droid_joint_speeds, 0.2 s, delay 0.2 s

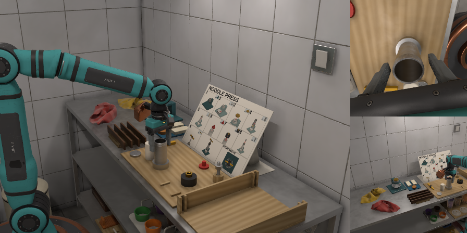R joints 6 -6 115 0 70 -120, 579 -52 107, 0 0 -100, -91 -41 0, 76. Camera 170 -1348 767, 32 87 -37, 94 -34 0

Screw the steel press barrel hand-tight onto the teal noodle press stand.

[0.00, 0.00, 0.00, 0.00, 0.00, 0.00, 0.64]
